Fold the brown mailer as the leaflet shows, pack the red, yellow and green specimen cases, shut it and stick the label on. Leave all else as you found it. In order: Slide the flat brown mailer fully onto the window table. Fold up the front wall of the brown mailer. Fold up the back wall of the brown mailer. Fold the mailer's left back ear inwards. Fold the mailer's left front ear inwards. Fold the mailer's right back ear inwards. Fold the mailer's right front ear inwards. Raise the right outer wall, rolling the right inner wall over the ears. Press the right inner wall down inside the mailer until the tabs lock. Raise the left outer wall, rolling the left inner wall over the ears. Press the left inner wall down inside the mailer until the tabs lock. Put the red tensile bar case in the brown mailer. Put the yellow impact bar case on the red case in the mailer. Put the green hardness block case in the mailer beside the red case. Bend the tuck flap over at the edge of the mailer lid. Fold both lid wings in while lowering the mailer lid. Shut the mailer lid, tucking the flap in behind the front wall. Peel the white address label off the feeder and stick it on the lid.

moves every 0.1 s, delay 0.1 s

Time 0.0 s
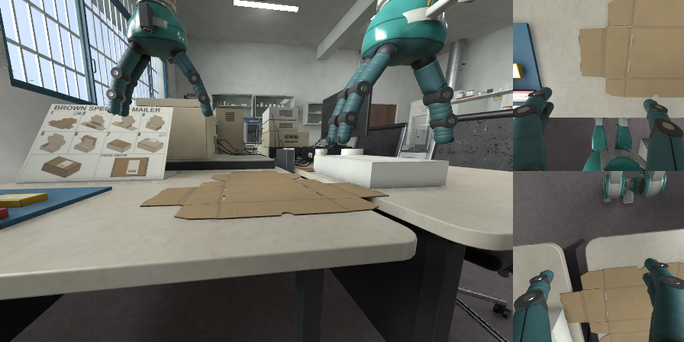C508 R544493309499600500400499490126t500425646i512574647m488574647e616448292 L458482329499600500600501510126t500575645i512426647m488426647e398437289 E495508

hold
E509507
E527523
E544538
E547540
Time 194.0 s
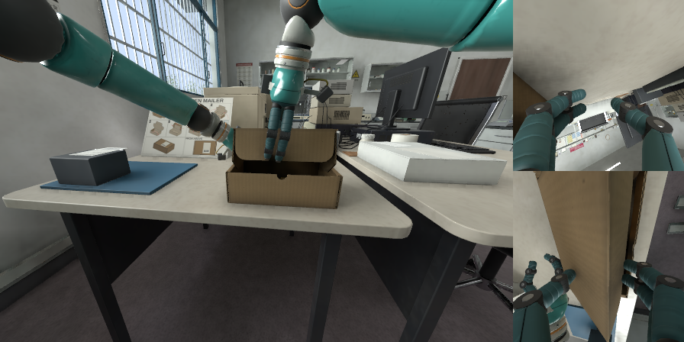C518 R509514346485596524490523403067t500458646i512543647m488541647e582475298 L505534391577555532486467593035t500526645i512474647m488475646e426471313 E507518

R500512499495500501500t500506499i500495499m500495499
R500508500t500506500m500494500
Ri500493499m500493499
hold
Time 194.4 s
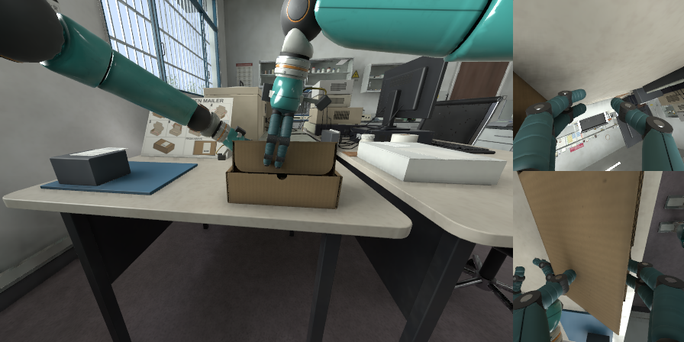C518 R509518346484597517489515402068t500459645i512544647m488543647e581477298 L505534391577555532486467593035t500526645i512474647m488475646e426471313 E507518

hold
Ri500495500m500494500
L500501501
L500501502
hold
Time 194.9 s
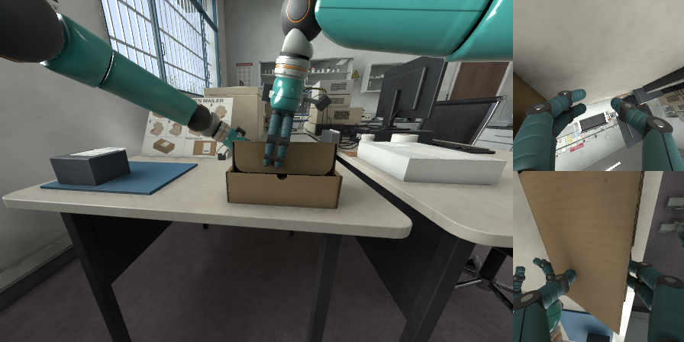C518 R508518346484597517489516402066t500460645i512543647m488542647e581477298 L505534391577555532486467593035t500526645i512474647m488475646e426471313 E507518

hold
R500505496492500500500
R499506493485500501500t500502500i500498500m500498500
R499507495482500502500t500501500i500501500m500501500
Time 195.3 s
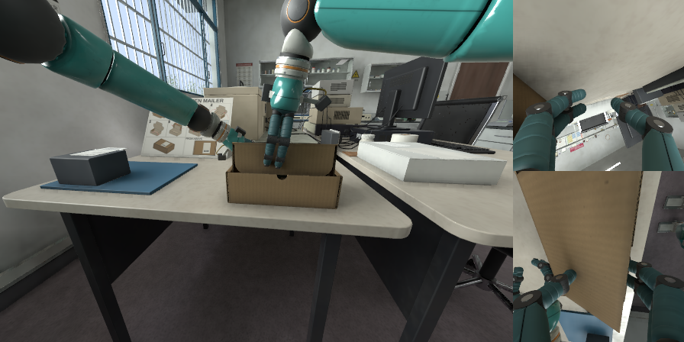C518 R509518345484598514489512401066t500459645i512542647m488541647e580477298 L505534391577555531486467593035t500526645i512474647m488475646e426471313 E507518

R499508497482500502500t500501500i500502500m500502500
R500511498484500501500t500499500i500504500m500503500
R500511499488500501500i500504500m500503500
R500507499493500501500i500501500m500502500
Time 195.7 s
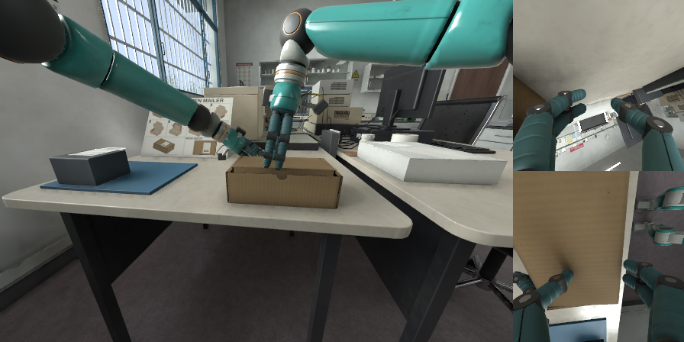C518 R508521343482598491489489401072t500455645i512544647m488543647e574478299 L505534391577555531486467593035t500526645i512474647m488475646e427471313 E507518

hold
R500506498
hold
R500503498497501500500t500505501i500496500m500496500 L498500502t500498500i500503500m500502500
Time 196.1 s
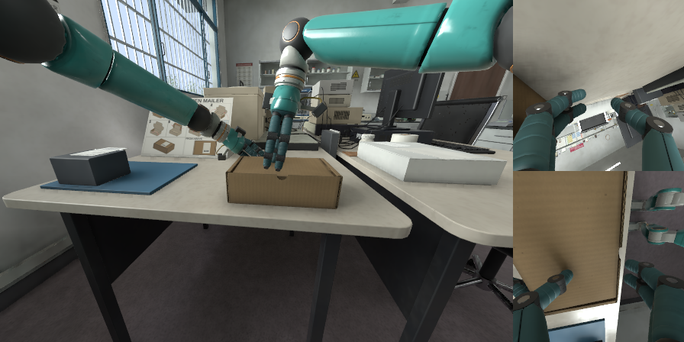C518 R508521343481597487490485402074t500454645i512546647m488545647e573478300 L505534391577555532486467593035t500526645i512474647m488475646e426471313 E507518

R500486496497505499500t500513501i500488500m500488500 L490497509t500497499i500503499
R500469493497511498500t500513501 L481492515t500498500i500503500
R501468490499520497500t500512500i500488500m500488500e509483500 L473487514t500496499i500503499m500503499
R502482486499528495500i500492500 L466484511t500501500i500499500m500499500
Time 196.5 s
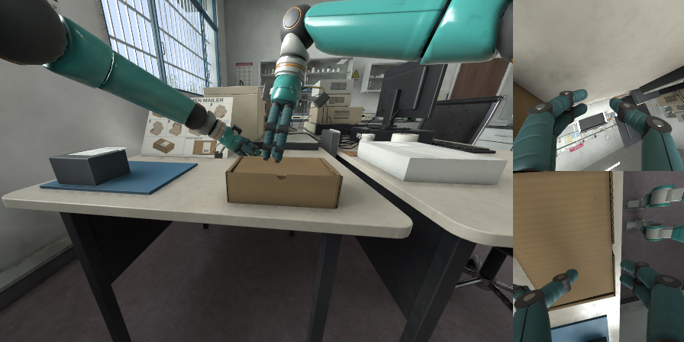C518 R508515342481597487481483403056t500464646i512537647m488537647e573475300 L500532395577555531486467593031t500524645i512477646m488477646e427472313 E507518

R502492485499531495500t500504499i500496499m500496499 L460482506t500500501i500500501m500500501
R502496485499532495500t500503500i500497500m500496500 L457480503t500501501i500499501e476484494
R502496484499532495500t500502500i500498500m500498500 L455479501
R502496485499531495500t500507499i500494499m500494499e506495499 L456480500500498499500
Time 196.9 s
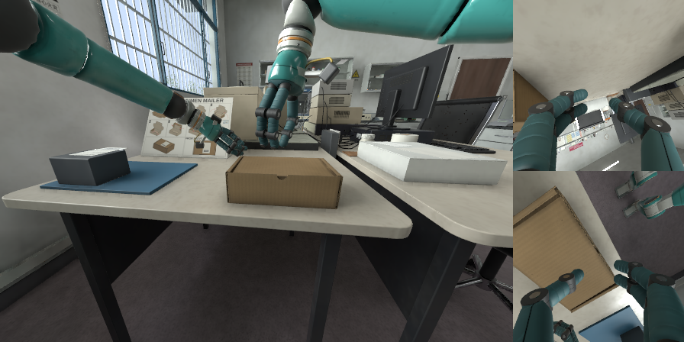C518 R509510336484598493445485418043t500470645i512530647m488530647e579473299 L486526398577555532486467593030t500524645i512477647m488476647e419467312 E507518

R501496487500529495500t500501500i500499500m500499500e507485499 L462486497501490496500
R501497488500527495500t500505499i500496499m500495499e506484499 L468493494503481492500
R502496487499527496500t500499501i500499501m500499501e502490500 L469496492503476488500
R502496487499528496500t500504500i500497500m500497500e501493500 L468496491503474485500
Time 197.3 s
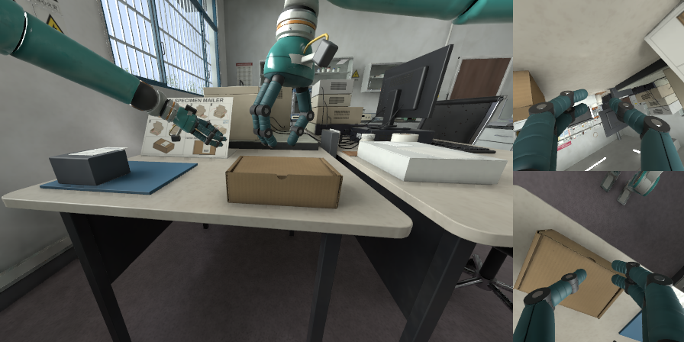C518 R510508330491600499411491455035t500474645i512527646m488526646e582468299 L466518397574550544470466589030t500524646i512477647m488477647e402462304 E507518

R502497488499527496500t500498501i500500501m500500501e501486500 L470497491503476486500
R501498489499523496500m500501500e500484500 L475497493503481488500
R501497491500519497500m500501500 L480498495502485489500
R501498493500517497500 L482499495502486489500
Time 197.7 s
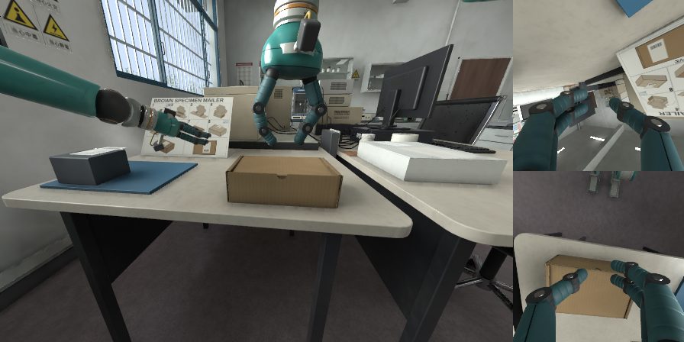C518 R511506324497600500400497493034t500475645i512526647m488525647e582462299 L454515394562533571435472570030t500524646i512477647m488477647e384470291 E507518

R501499495499511498500 L481497495503485489500
R500500498499504499500 L480497495503485488500
R500500500500501500500 L479497496503485487500
L477496495504482485500e502551473
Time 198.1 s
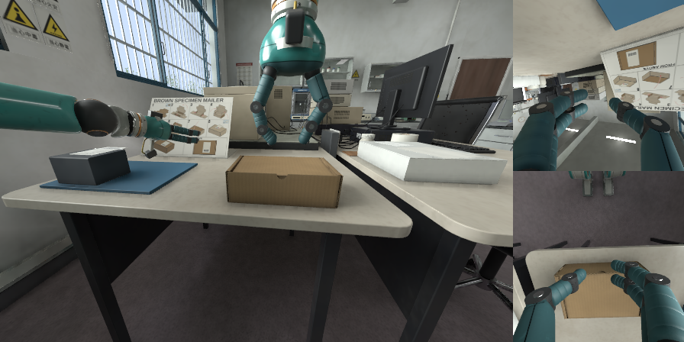C518 R512506322500600500401500510035t500474646i512526647m488525647e582461299 L445513392550521584417482553030t500524646i512477647m488477647e378488280 E507518

L472495493505479482500e511561469
L469495492506477479500e523569468
L467496491507476478500
L468495491508476477500
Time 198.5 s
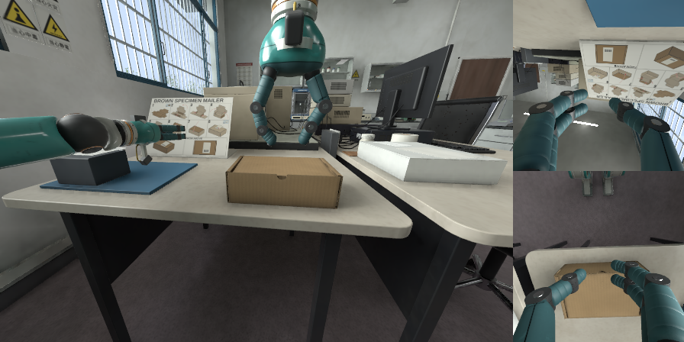C518 R512506322500600500401500510035t500474646i512526647m488525647e582461299 L433511389525505597403504525030t500524646i512477647m488477647e383513267 E507518

L469495492508477477500
L470495492509477478500
L471495492510477478500
L472494492510477478500
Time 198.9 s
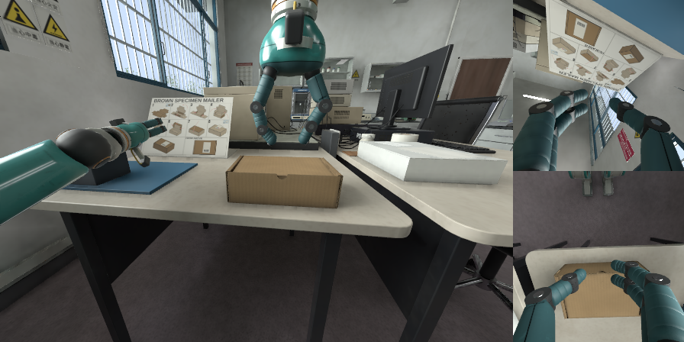C518 R512506322500600500401500510035t500474646i512526647m488525647e582461299 L416508385489490599407536493030t500524646i512477647m488477647e405537259 E507518

L472494492511477478500e576513509
L472494492512477479500e570503515
L473493492512477480500e564494521
L474493492512477480500e555487526
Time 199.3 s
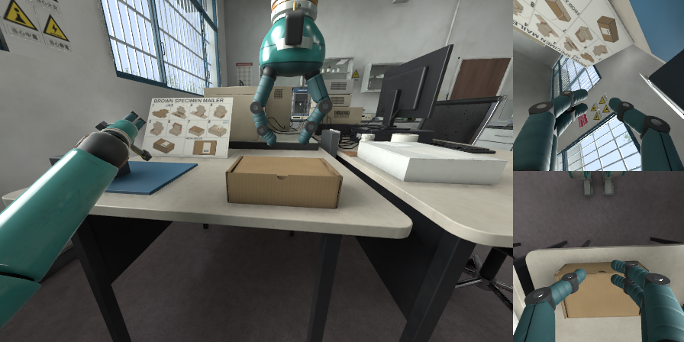C518 R512506322500600500401500510035t500474646i512526647m488525647e582461299 L401507380451485586430566472030t500524646i512477647m488477647e436544261 E507518

L474493492513477481500e541481529
L474492493514476483500e525479531
L473491492514475484500e512478533
L472492492514474485500
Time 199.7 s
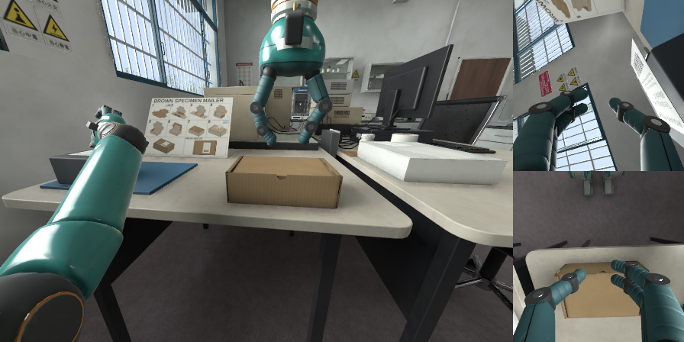C518 R512506322500600500401500510035t500474646i512526647m488525647e582461299 L387505375421490560464587468030t500524646i512477647m488477647e453537273 E507518

L471493491514474485500
L471494490514474486500
L471495489514473488500
L471494489513472489500
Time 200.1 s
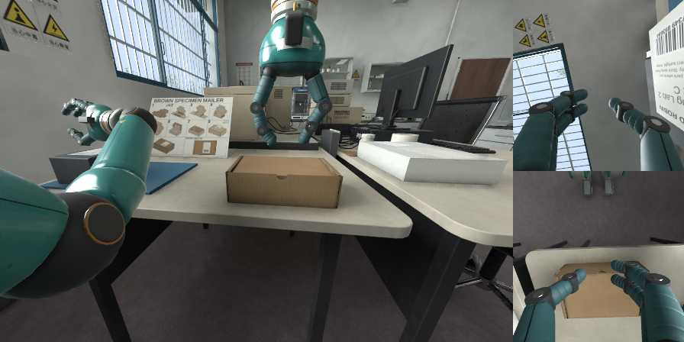C518 R512506322500600500401500510035t500474646i512526647m488525647e582461298 L373503369403500524495598480030t500524646i512477647m488477647e452526288 E507518

L471494489513471490500
L478496491510478493500
L490499495505490496500
hold
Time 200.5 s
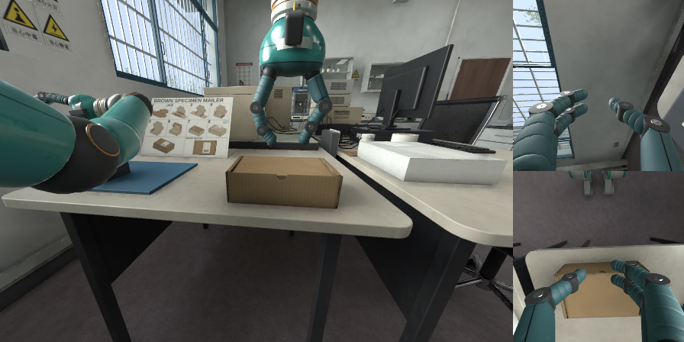C518 R512506322500600500401500510035t500474646i512526647m488525647e582461298 L362501364402512486512599501030t500524646i512477647m488477647e443509303 E507518

hold
hold
L500500501 B501499500
B504495500
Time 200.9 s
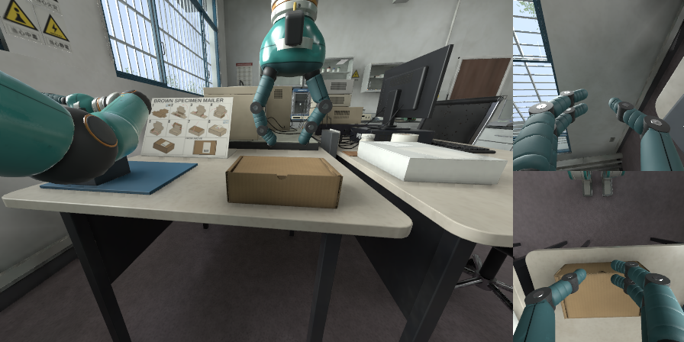C518 R512506322500600500401500510035t500474646i512526647m488525647e582461298 L361501363402514484514599503030t500524646i512477647m488477647e443508303 E507518

B509489500
B513483500
B517478500
B520474500
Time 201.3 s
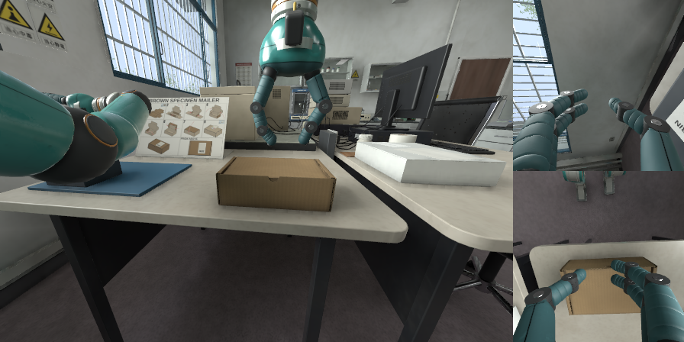C518 R512506322500600500401500510035t500474646i512526647m488525647e581461298 L361501363402514484514599503030t500524646i512477647m488477647e441508303 E507518

B523470500
B525468500
B527466500
B527465500
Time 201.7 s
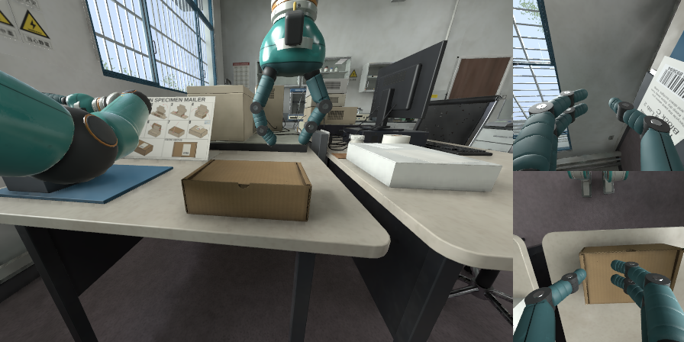C518 R512506322500600500401500510035t500474646i512526647m488525647e580461297 L361501363402514484514599503030t500524646i512477647m488477647e440508302 E507518

B527465500
B526466500
B525468500
R500500500 B523471500
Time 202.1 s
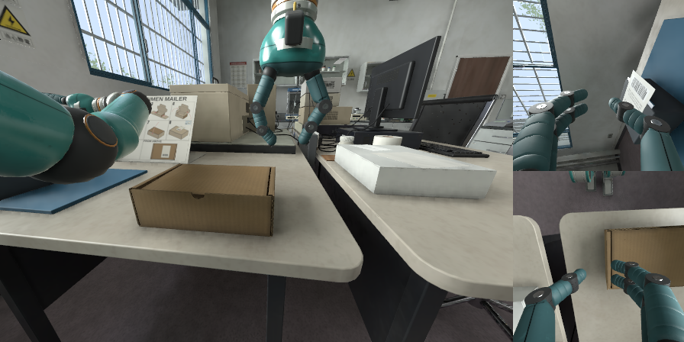C518 R512506322500600500401500510035t500474646i512526647m488525647e582461299 L361501363402514484514599503030t500524646i512477647m488477647e442508304 E507518

B520475499
B516479499
B512484500
B508489501
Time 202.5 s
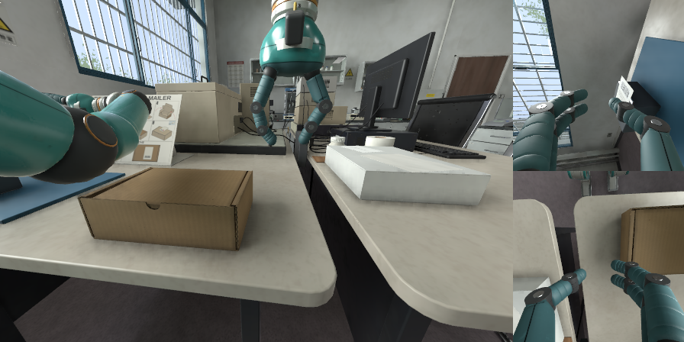C518 R512506322500600500401500510035t500474646i512526647m488525647e581461298 L361501363402514484514599502030t500524646i512477647m488477647e441508303 E507518

B504495500
hold
hold
hold
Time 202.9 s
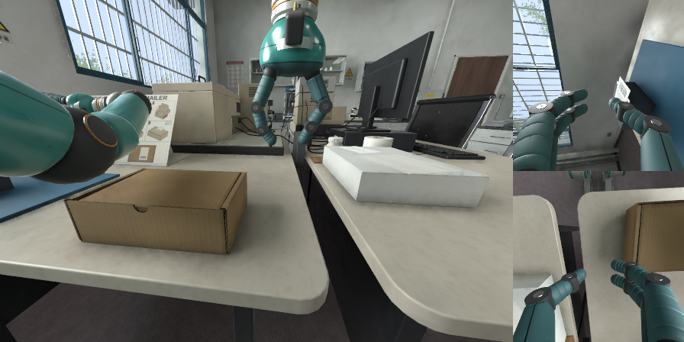C518 R512506322500600500401500510035t500474646i512526647m488525647e582461299 L361501363402514484514599503030t500524646i512477647m488477647e443508304 E507518

hold
hold
hold
L499499501501500500500
L499498503503501500500e493500500
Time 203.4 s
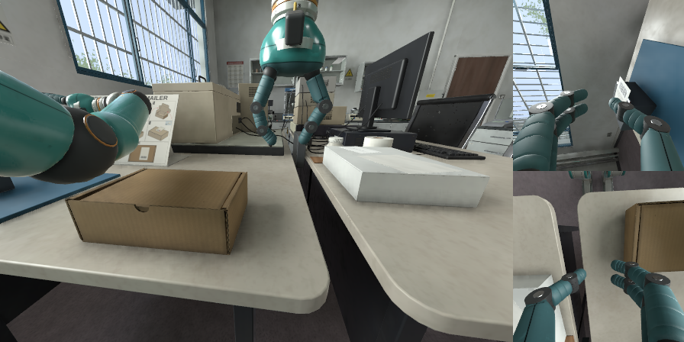C518 R512506322500600500401500510035t500474646i512526647m488525647e582461298 L361501363402514484514599503030t500524646i512477647m488477647e443508304 E507518

L499497504505501500500e488502499
L498498505505501500500e486502499
L498499507505502500500e484501499
L498501507506502500500e481501498
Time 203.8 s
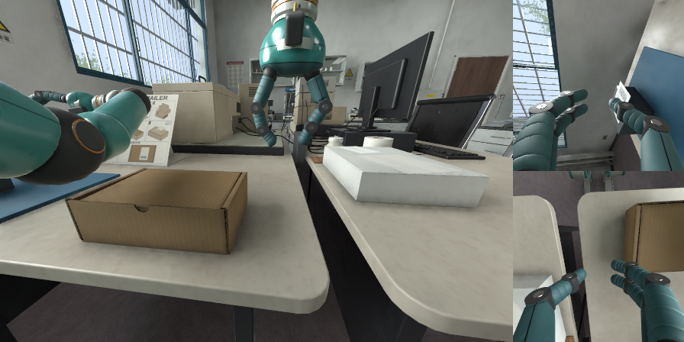C518 R512506322500600500401500510035t500474646i512526647m488525647e582462299 L361500366402515487514599509030t500524646i512477647m488477647e438508303 E507518

L498503507505502500500e478501497
L498508506503502500500e476502496
L498511505502502500500e475501495
L497516502501502499500e475501493
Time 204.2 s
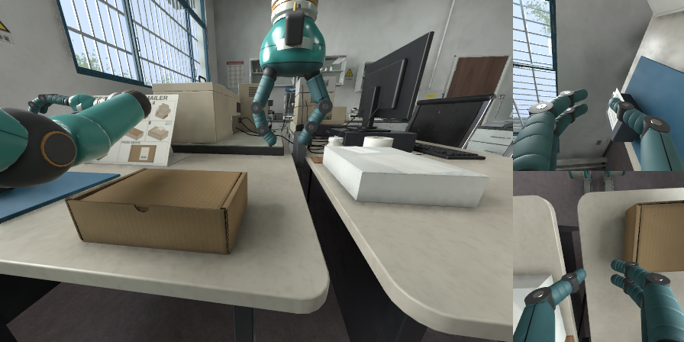C518 R512506322500600500401500510035t500474646i512526647m488525647e582461299 L360502369402515491514598516030t500524646i512477647m488477647e429508302 E507518

L495519498499501499500e475501493
L493522495497500499500e476501492
L492524491495499499500e477500492
L490523488495498500500e479499492
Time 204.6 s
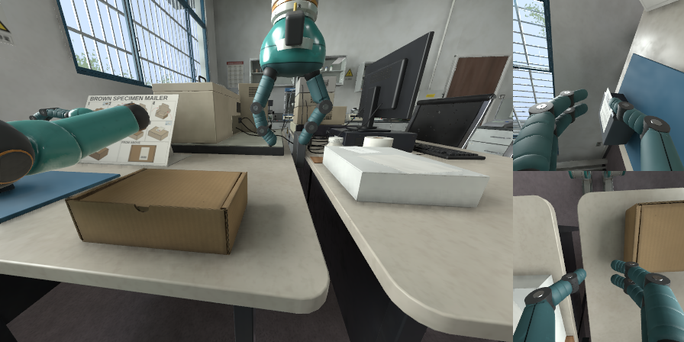C518 R512506322500600500401500510035t500474646i512526647m488525647e582462298 L358511368402516492515598513030t500524646i512477647m488477647e418509299 E507518

L489522486495497500500e481499493
L490519485494497500500e483499493
L491515486495497500500e487499494
L492511489497497500500e491499496
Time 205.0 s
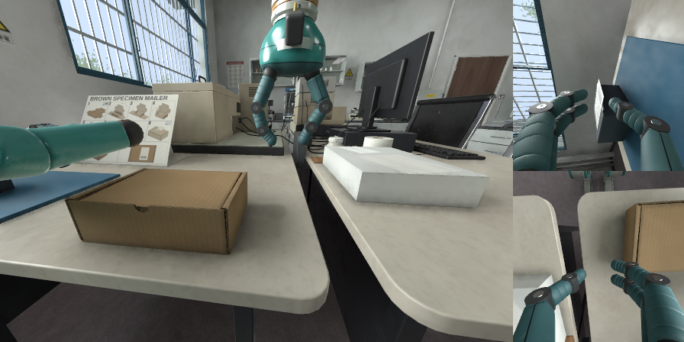C518 R512506322500600500401500510035t500474646i512526647m488525647e582462298 L354520362402514487514599505030t500524646i512477647m488477647e410509295 E507518

L495508493498498500500e494499498
L497503497
hold
hold
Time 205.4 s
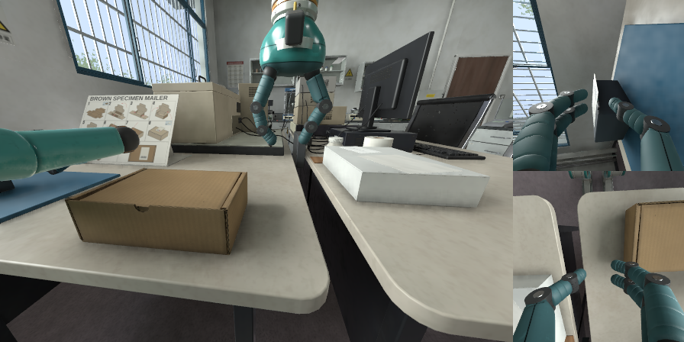C518 R512506322500600500401500510035t500474646i512526647m488525647e582461298 L351523359402514484513599503030t500524646i512477647m488477647e407508294 E507518

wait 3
L500500499
L500499499499500500500
hold
hold
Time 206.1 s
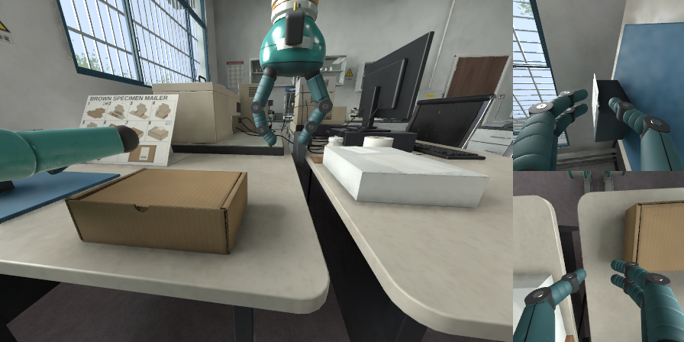C518 R512506322500600500401500510035t500474646i512526647m488525647e582461299 L352523359402514484514599502030t500524646i512477647m488477647e406508294 E507518

hold
L489502496
L479504493
L478503494
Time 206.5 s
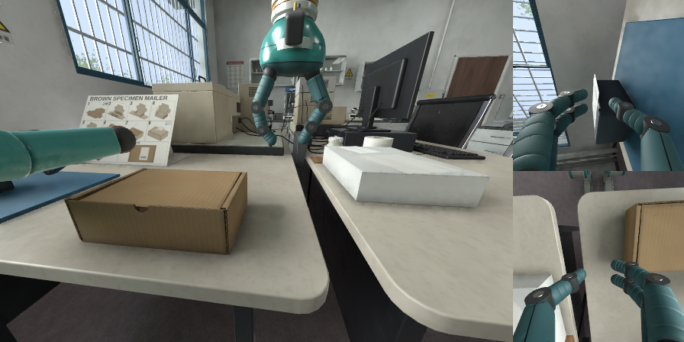C518 R512506322500600500401500510035t500474646i512526647m488525647e582461298 L348523357402514484513599502030t500524646i512477647m488477647e405508293 E507518

L482501497501500499500
L484501497
L486500497
L492500499
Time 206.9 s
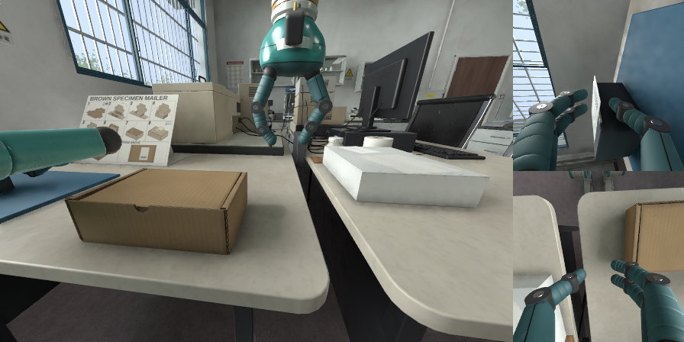C518 R512506322500600500401500510035t500474646i512526647m488525647e582461298 L340524356402515484514599503030t500524646i512477647m488477647e402508291 E507518

hold
hold
hold
Lt500495500i500505500m500505500
Li500506500m500506500
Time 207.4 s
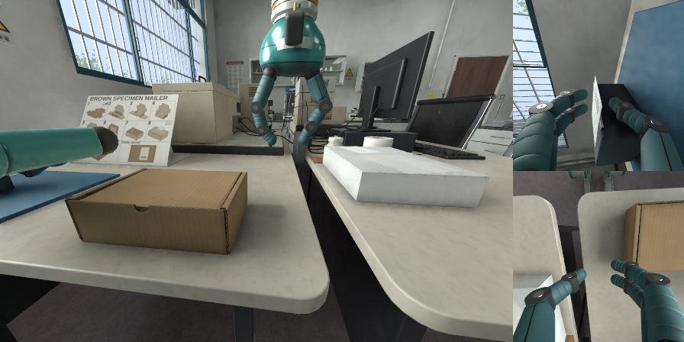C518 R512506322500600500401500510035t500474646i512526647m488525647e582461298 L339524356402515484514599503030t500524646i512477647m488477647e401508291 E507518

Lt500495500i500506500m500506500
Lt500495500i500506500m500506500
Lt500495500i500506500m500506500
Lt500495500i500506500m500506500
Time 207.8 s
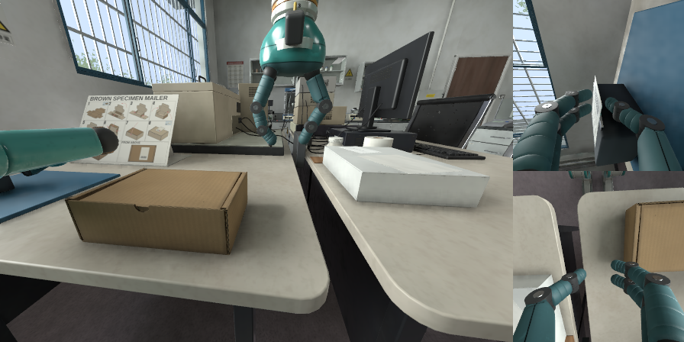C518 R512506322500600500401500510035t500474646i512526647m488525647e582461298 L339524356402515484514599503016t500517646i512484647m488484647e401508291 E507518

Lt500495500i500506500m500507500
Lt500495500i500506500m500507500
Lt500495500i500506500m500507500
Lt500495500i500506499m500506499
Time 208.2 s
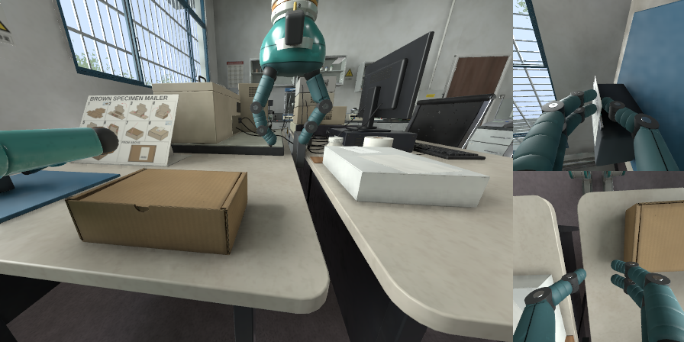C518 R512506322500600500401500510035t500474646i512526647m488525647e582461299 L339524356402515484514599503003t500511646i512490647m488491647e401508291 E507518

L500499500t500495500m500502499
L500491502t500498499m500504498
L500482504t500495497i500505498m500507497
L500474505t500492495i500507496m500509496
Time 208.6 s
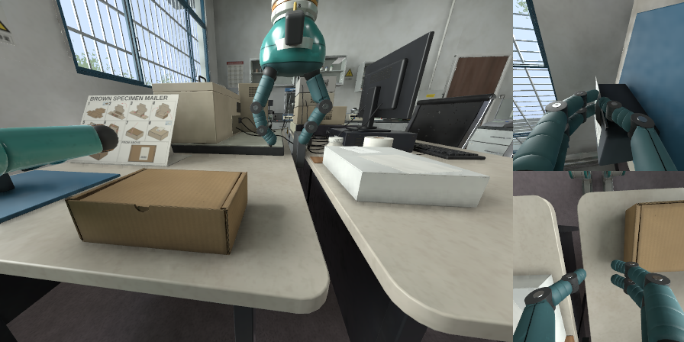C518 R512506322500600500401500510035t500474646i512526647m488525647e582461298 L339521356402515484514599503000t500509646i512493647m488494647e401507291 E507518

L500470506t500491495m500507497
L501469507t500491496i500507497m500507497
L501471506
L500481503
